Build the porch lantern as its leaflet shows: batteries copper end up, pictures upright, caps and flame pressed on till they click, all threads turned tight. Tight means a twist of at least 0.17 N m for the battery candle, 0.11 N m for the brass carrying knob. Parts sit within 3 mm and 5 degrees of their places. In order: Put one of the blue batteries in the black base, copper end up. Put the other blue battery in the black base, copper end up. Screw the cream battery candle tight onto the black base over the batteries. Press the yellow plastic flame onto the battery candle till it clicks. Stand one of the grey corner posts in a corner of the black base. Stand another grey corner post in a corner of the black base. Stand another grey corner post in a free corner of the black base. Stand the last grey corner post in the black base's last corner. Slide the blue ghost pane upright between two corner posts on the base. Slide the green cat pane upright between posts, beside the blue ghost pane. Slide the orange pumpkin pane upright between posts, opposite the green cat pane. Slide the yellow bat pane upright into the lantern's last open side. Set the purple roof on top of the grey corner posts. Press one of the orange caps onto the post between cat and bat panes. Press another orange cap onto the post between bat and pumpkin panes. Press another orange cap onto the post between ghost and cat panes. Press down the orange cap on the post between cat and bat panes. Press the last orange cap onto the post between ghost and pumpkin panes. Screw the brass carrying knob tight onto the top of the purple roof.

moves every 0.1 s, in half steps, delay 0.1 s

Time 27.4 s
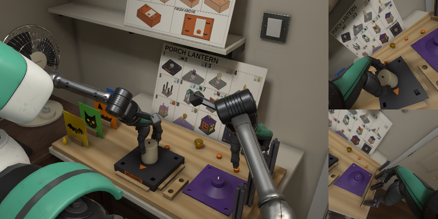C531 R546627406500600500562500579040t515519624i524574625m506574625r490540566l478539560e539604305 L488655452500600500447500415044t515485624i524426625m506426625r490458556l478458551e394598460

L501502498501604498500t500482497i499509498m501508498r500499500
L501502498500596500500e461494503
L500500500498590499500
L500500500498586499500
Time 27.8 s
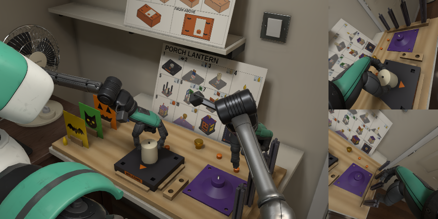C531 R547628406500600500562500578040t515519624i524574625m506574625r490540566l478539560e539604305 L488655452499600500402499483044t515485624i524426625m506426625r490457556l478458551e381597462

L500500500498586499500
L500502500498590499500e528526498
L500502500498594499500
L500500500498600499500
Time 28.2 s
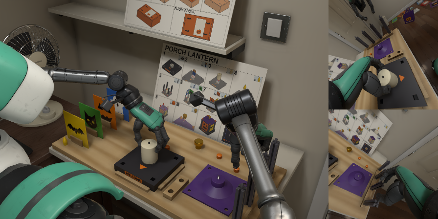C531 R547627406500600500562500578040t515519624i524574625m506574625r490540566l478539560e539604305 L488655452499600499407499537044t515485624i524426625m507426625r490457556l478458551e383601462

L500502500498608499500e592520481
L500502500500612500500
L500502500499612502500
L498502499499610502500
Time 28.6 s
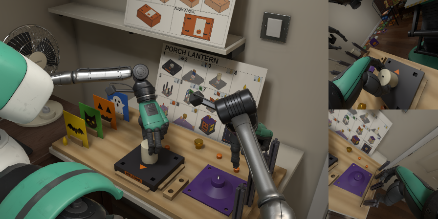C531 R546627406500600500562500578040t515519624i524574625m506574625r490540566l478539560e539604305 L488655451500600500468500595044t516485624i524425625m507426625r490457556l478458551e401605458

L498502499501610503500e614484437
L498502499501600503500
L500500500501586503500
L500502500501578503500e564472445
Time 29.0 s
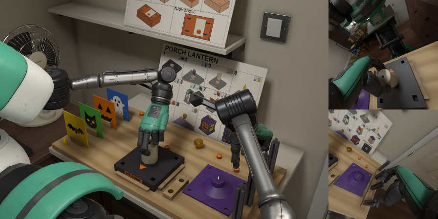C531 R547628406500600500562500578040t515519624i524574625m506574625r490540566l478539560e539604305 L488655451500600500535500594044t516485624i524425625m507425625r490457556l478458551e423604447

L500502500501574503500e550456449
L499500502502568501500e538460460
L499500502502548501500
hold
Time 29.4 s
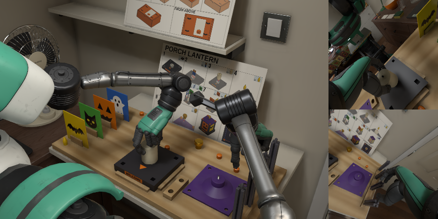C531 R547627405500600500562500579040t515519624i524574625m506574625r490540566l478539560e539604305 L487655451499600500581500559044t515484624i524425625m507425625r490457556l478458551e433597437

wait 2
L500500500500500500500t500485498i499509499m500508498
Lt500493499i499504499m500504499
Lt501500500i500499500m500499500
L502500501500496500500t500501500
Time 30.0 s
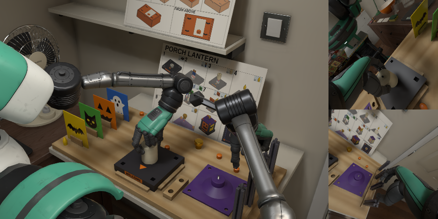C531 R547627406500600500562500578040t515519624i524574625m506574625r490540566l478539560e539604305 L487655451499600501583500556044t515485624i524425625m507425625r490457556l478458551e434596436

L501500503499474497500t500502500i500498500m500498500
L503498503499446497500t500502500i500498500m500498500e475514526
L501498504501418498500t500504500i500497500m500497500
L499500504500400500500t500503500i500495500m500494500r500502503l500501504
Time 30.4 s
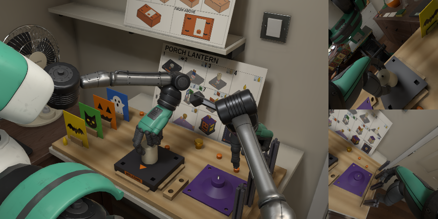C531 R547628405500600500562500578040t515519624i524574625m506574625r490540566l478539560e539604305 L488655451500600500571500571050t515487624i524422625m507422626r490457556l478458551e432597438

L497498503499392497500m500496500r500503504l500501503e406512579
L498498499499390497500r500502506l501502505
L498496499499390497500l500500503
L498496499499390497500l500500503e384488549
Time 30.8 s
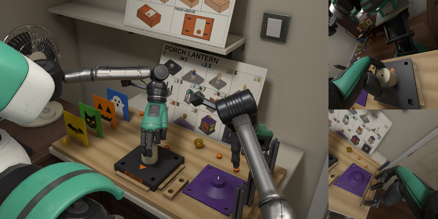C531 R547627406500600500562500579040t515519624i524574625m506574625r490540566l478539560e539604305 L488656452500600501502499600057t515490624i524417625m507417626r490460560l478460554e414600453

L498498499499390497500r500500502l500500503
L497498497499392497500t500499500r500500502l501500502e398470524
L497500497499398497500r500500502
L499500497499404497500i500501500r500500502l501500501e442446503
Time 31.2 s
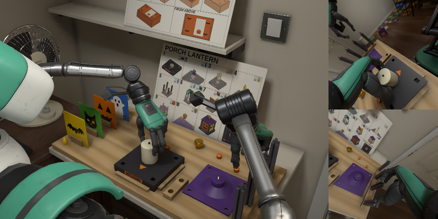C531 R547628406500600500562500579040t515519624i524574625m506574625r490540566l478539560e539604305 L488655452499600501430498571057t515490624i524417625m507417626r490460564l478460558e392596461

L499500497499414497500
L499500496501426498500l500501501
L499500497500432500500e504422480
L499500497500434500500e512442483
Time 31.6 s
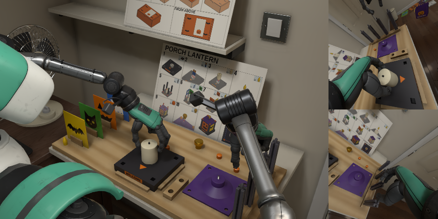C531 R546627406500600500562500579040t515519624i524574625m506574625r490540566l478539560e539604305 L487655452500600500401499515056t515489624i524417625m507417626r490460566l479460559e383583460

L499500497500432500500e510486495
L499502497500430500500e511522506
L499498502500422500500
L500500500500408500500
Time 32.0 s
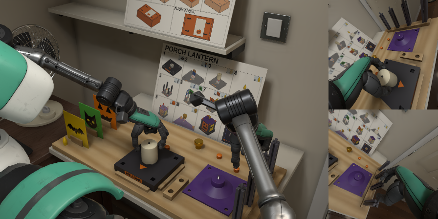C531 R547627406500600500562500579040t515519624i524574625m506574625r490540566l478539560e539604305 L487655451499600500406499467056t515489624i524418625m507417626r490460566l478461560e385578459

L503498499502396501500
L503500499502390501500
L503500499499390502500e595504471
L501500498499390502500
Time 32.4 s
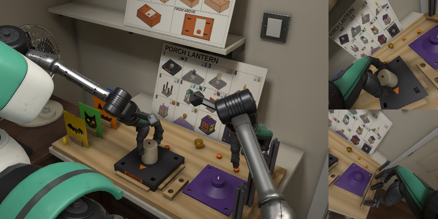C531 R546627406500600500562500578040t515519624i524574625m506574625r490540566l478539560e539604305 L487655452500600499443500418056t515489624i524418625m507417626r490460566l478461560e398579456

L500500500501388503500e592514460
L499502497499388502500e585518458
L499500497499390502500e579522456
L499498497499390504500
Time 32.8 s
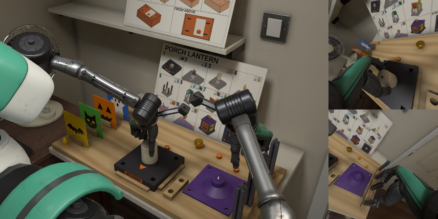C531 R546628406500600500562500578040t515519624i524574625m506574625r490540566l478539560e539604305 L488655452501600500520500402056t515489624i524418625m507417626r490460566l478461560e416582449

L499500496497394501500e558554468
L501500498497412501500e538562479
L498502499499436502500
L498502499500466500500
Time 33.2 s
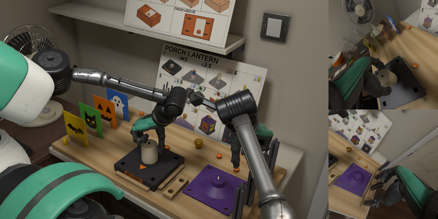C531 R547627406500600500562500579040t515519624i524574625m506574625r490540566l478539560e539604305 L488655452501600500587499450056t515489624i524418625m507417626r490460566l478461560e428591442

hold
L498500499500500500500
hold
L500500500
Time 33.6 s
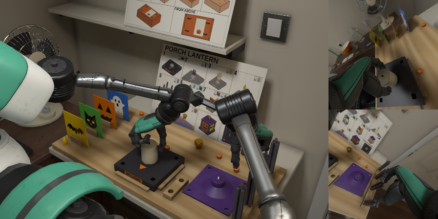C531 R547627406500600500562500579040t515519624i524574625m506574625r490540566l478539560e539604305 L488655451500600500593499464056t515489624i524418625m507417626r490460566l478461560e429594441

Lt500499500i500501500m500501500
Lt500495500i500505500m500505500
L498500499499500502500e503492497
Lt500495500i500505500m500505500
Lt500496500i500505500m500506500
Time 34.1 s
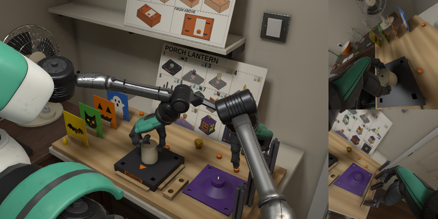C531 R547628406500600500562500578040t515519624i524574625m506574625r490540566l478539560e539604305 L488655452500600500593500464049t515486624i524421625m507421626r490460566l478461560e430593441

Lt500496500i499500500m500501500
L500498500500502500500i499502500m500502499
L501500498500520500500t501490499i499505499m499505498r500500498l501500498e491502508
L500500500500546500500t501484498i499509499m499509498r500500497
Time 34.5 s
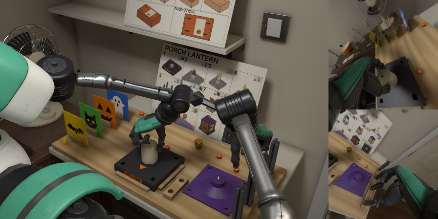C531 R547627406500600500562500578040t515519624i524574625m506574625r490540566l478539560e539604305 L488655452499600499593500463046t515484624i524422625m507422626r490460566l478461560e430593441

L500498500500572500500t501484497m500509498l501500497
L498498499501594498500t500483497i500510499m500510498r500500497
L498498499500606500500r500500497l501500497
L498500499500610500500
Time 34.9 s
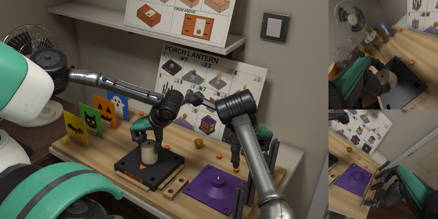C531 R547628406500600500562500579040t515519624i524574625m506574625r490540566l478539560e539604305 L488655451500600500564500424044t516482624i523423625m506423625r490460563l479461557e423589446

L498500499500608500500r500500497l500500498e423468539
L498498499500608500500l500500498
L498500499500610500500e409480534
L498500499498610499500r500499498l500499498
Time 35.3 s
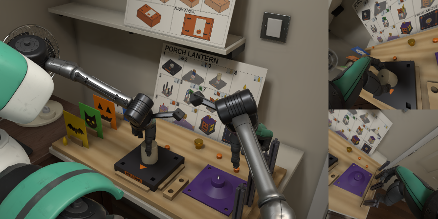C531 R547627406500600500562500579040t515519624i524574625m506574625r490540566l478539560e539604305 L487655451499600500489500401043t515482624i524424626m506424625r490460559l479461554e408583454

L498498499498608499500
L498500499498608499500e412508520
L498500499498600499500t500483497r500499499l500499499
L498500499498590499500
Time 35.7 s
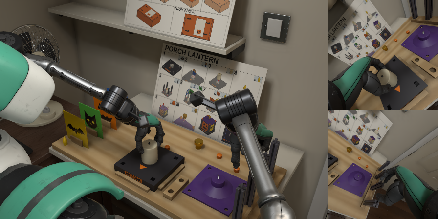C531 R547628406500600500562500579040t515519624i524574625m506574625r490540566l478539560e539604305 L487656451499600500421499439043t515482624i524424626m506424625r490459557l479460552e389583460

L497500501498582499500
L499498502498578499500r499499499l500499499
L499498502498576499500
L499498502498578499500e504566508
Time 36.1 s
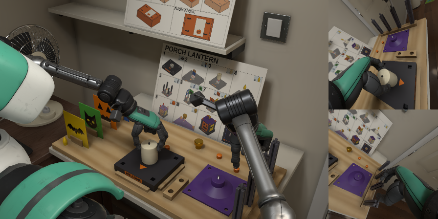C531 R547628406500600500562500578040t515519624i524574625m506574625r490540566l478539560e539604305 L487656451499600501400499498043t515482624i524424626m506423626r490458557l478459551e382587461

L499498502498586499500e522582505
L499500502497594501500
L499500502497602501500
L501498503497608501500
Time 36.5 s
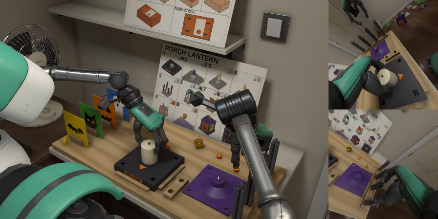C531 R547628406500600500562500578040t515519624i524574625m506574625r490540566l478539560e539604305 L487656452500600501417499556043t515482625i524424626m506423626r490458556l478458551e386601462

L501498503497610501500e610510470
L502500501499610502500
L502500501499612502500t498483496i498510498m501510497r500499500e619486443
L500500500499610502500
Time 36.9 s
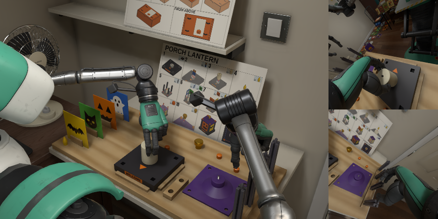C531 R547627406500600500562500578040t515519624i524574625m506574625r490540566l478539560e539604305 L487656452501600500482500598043t516482625i524423626m506423626r490458556l478458551e407605456

L500498500501596503500
L500498500501582503500
L501500498501576503500e565472441
L501500498501572503500e555458444
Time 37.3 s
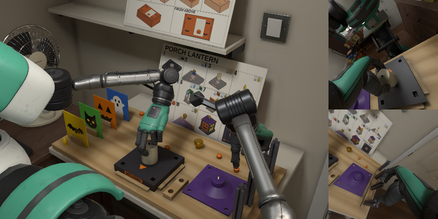C531 R547628406500600500562500578040t515519624i524574625m506574625r490540566l478539560e539604305 L487656452501600499551500586043t514482624i524423625m507423625r490457556l478458551e426603444

L502498501502564501500e542462454
L502498501502540501500
L500498500502516501500
L500498500t501483497m500510498
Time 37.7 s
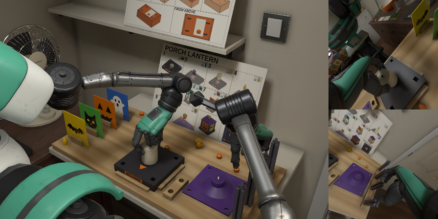C531 R547627405500600500562500579040t515519624i524574625m506574625r490540566l478539560e539604305 L488656452500600499583500556043t514482624i524424625m507423625r490457556l478458551e434596436

hold
Lt501486498i499508499m500508499
Lt500495500i500503500m500503500
Lt500501500i500499500m500500499
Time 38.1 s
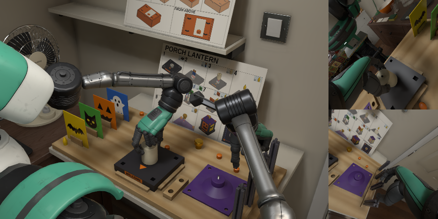C531 R547628406500600500562500578040t515519624i524574625m506574625r490540566l478539560e539604305 L487656452500600499583500555044t514482624i524424625m507423626r490457556l478458551e435596436

Lt500501500m500499500
L500500500500496500500t500502500i500498500m500498500
L500500500500476500500t500502500i500498500m500498500
L500500500500450500500t500505500i500495500m500495500r500500501l500500501e480516525
L498500499500422500500i499495500m500496500r500501502l500502504e457524551
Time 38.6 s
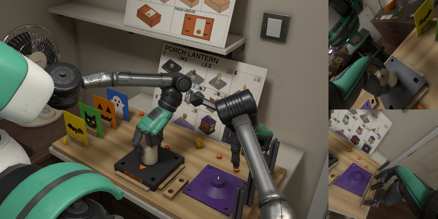C531 R547628406500600500562500578040t515519624i524574625m506574625r490540566l478539560e539604305 L488656452500600500579500561049t514485624i524421625m507420626r490457556l478458551e434596436

L497498501500402500500t501503500i499498500m500498500r500502506l500501503
L497496503500392500500r500501504l501501504
L497496501498390499500l501500502
L498498499499390497500r500500502l501502504e381494565
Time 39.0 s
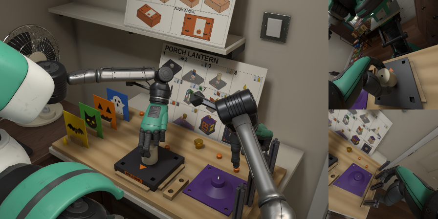C531 R547628406500600500562500579040t515519624i524574625m506574625r490540566l478539560e539604305 L487656452499600501515500599056t515489624i523417625m507417626r490459561l478460555e421599449

L499498497499390497500l501501504
L497498497501390498500r500500502l501501503e385478539
L499498497499390497500r500500502l500500502
L499498497499396497500r500500502e414456513
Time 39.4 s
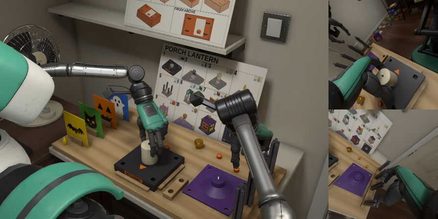C531 R547628406500600500562500578040t515519624i524574625m506574625r490540566l478539560e539604305 L487656452499600501439498579057t515489624i523417625m507417626r490459563l479461559e397597460

L499498497499404497500
L499498497501414498500r500501501e463426492
L499500497501426498500r500501501
L499500497501434498500e505416477
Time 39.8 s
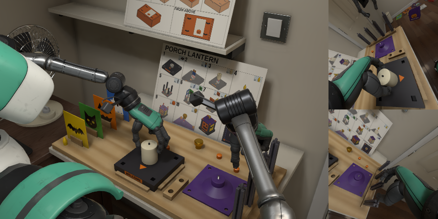C531 R546627406500600500562500579040t515519624i524574625m506574625r490540566l478539560e539604305 L487656452499600500405499530057t515489624i523417625m507417626r490459565l478461560e384586461

L499502497500438500500
L498500499499438502500e524446476
L499500497499436502500e513488493
L501500498500436500500e510522507
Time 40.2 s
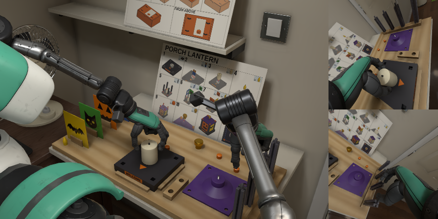C531 R547628406500600500562500578040t515519624i524574625m506574625r490540566l478539560e539604305 L487656451499600500402499478057t515489624i523417625m507417626r490460566l478461560e387571456

L502498501501426498500
L501498503501408498500
L503498499502394501500
L503500499501390503500
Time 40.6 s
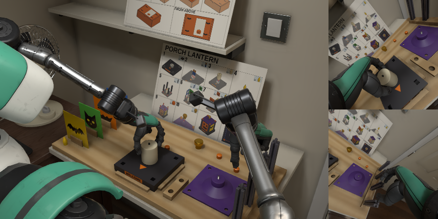C531 R546627406500600500562500579040t515519624i524574625m506574625r490540566l478539560e539604305 L487656452500600499432500427057t515489624i523417625m507417626r490460566l478461560e392573456

L501500498501390503500e592508468
L501500498500390500500e586530473
L501500498499390502500
L500500500499388502500
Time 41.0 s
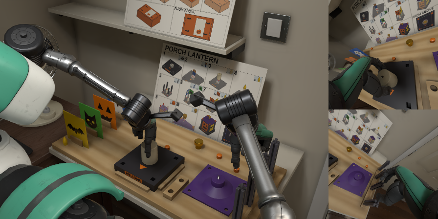C531 R547628406500600500562500578040t515519624i524574625m506574625r490540566l478539560e539604305 L488656452501600500505500400057t515489624i523417625m507417626r490460566l478461560e410576451

L499502497499388502500
L499502496499390502500
L501500496499402502500e549556471
L501500498499418502500
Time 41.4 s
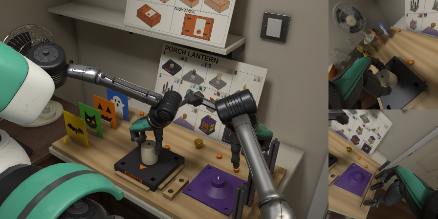C531 R547628406500600500562500578040t515519624i524574625m506574625r490540566l478539560e539604305 L488656452500600500570500428057t515489624i523417625m507417626r490460566l478461560e424586444

L497502501497444501500
L497502501500474500500
L500500500
hold
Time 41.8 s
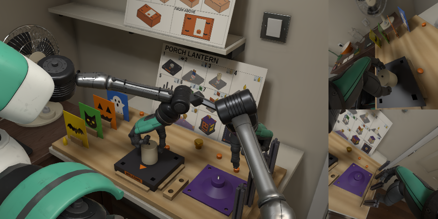C531 R547628406500600500562500579040t515519624i524574625m506574625r490540566l478539560e539604305 L488656452499600500593501464057t515489624i523417625m507417626r490460566l478461560e430593441

hold
Lt500495500i500505500m500505500
hold
Lt500495500i500505500m500506500
Lt500496500i500505500m500506500
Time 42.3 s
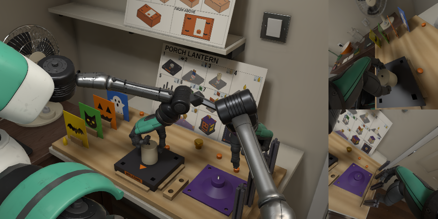C531 R547628406500600500562500578040t515519624i524574625m506574625r490540566l478539560e539604305 L488656452499600500593501464050t515486624i523421625m507420626r490460566l478461560e430593441

L501498498t500496500i500502500m500501500
L501498498498506499500t500497500m499502499
L501500498498528499500t501491499i500504499m499505498r500499498l501500498e485504514
L501500498500554500500t501485497i499509498m499509497r500500497
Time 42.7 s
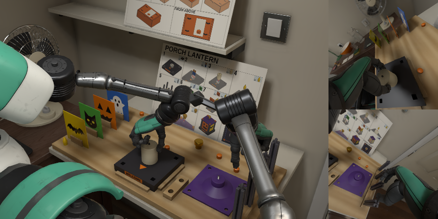C531 R547628406500600500562500578040t515519624i524574625m506574625r490540566l478539560e539604305 L488656452500600500593500462046t515484625i524422626m507422626r490460566l478461560e430593441

L501498498500580500500t500484497m500510498r500500497l501500497
L498498499500598500500t500484497i499510499m500511498r500500497
L498498499501608498500r500500497l501500497
L498498499501610498500t499484497r500500497e431466539
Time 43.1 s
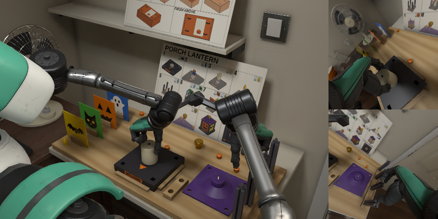C531 R547628406500600500562500579040t515519624i524574625m506574625r490540566l478539560e539604305 L488656451499600499560500420044t516482624i523423625m506423625r490460562l479461557e422590447

L498498499500608500500t499483497m500509498r500500497l500500498
L499500497500608500500r500499497l500500498e418476535
L498500499500610500500
L498500499500610500500r500499498l500499498e407494529
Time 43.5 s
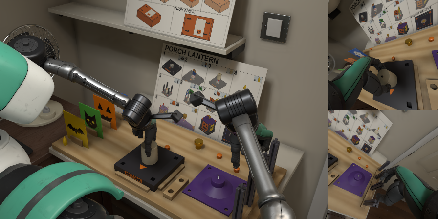C531 R547628406500600500562500579040t515519624i524574625m506574625r490540566l478539560e539604305 L488656451500600500493500400044t516483624i523424625m506424626r490460559l479461554e406584455

L498500499498608499500
L497498501498606499500
L497500501498598499500r500499499l500499499e436508511
L497500501498588499500
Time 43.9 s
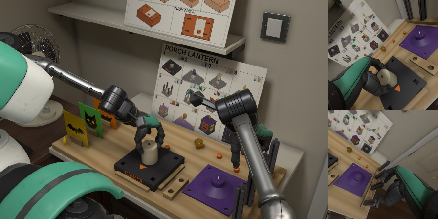C531 R547627406500600500562500579040t515519624i524574625m506574625r490540566l478539560e539604305 L487656451499600500423499436044t515482624i523424625m506423626r490459557l479460552e388584460

L497498501498580499500
L499498502498576499500r499499499l500499499
L501498503498574499500
L501498503498580499500e510580507
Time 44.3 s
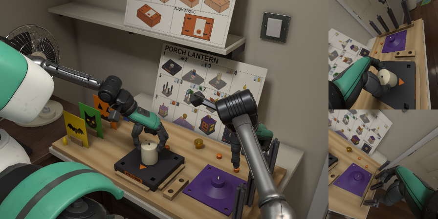C531 R547628406500600500562500578040t515519624i524574625m506574625r490540566l478539560e539604305 L487656451499600501400499502044t515482624i523424625m506423626r490458556l478459551e382587461

L501498504497588501500
L501500504497598501500
L501500503497604501500
L501500503497608501500
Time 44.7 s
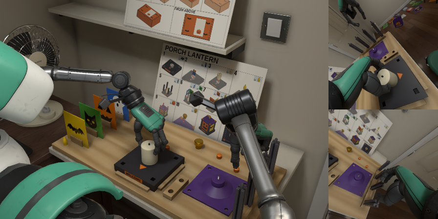C531 R546627406500600500562500578040t515519624i524574625m506574625r490540566l478539560e539604305 L487656452500600501421499561044t516483625i524424626m506424626r490457556l478458551e388601462

L501500503497610501500
L502500501499610502500t497483496m501509497r500499500e619494456
L502500501499610502500
L502498501499606502500
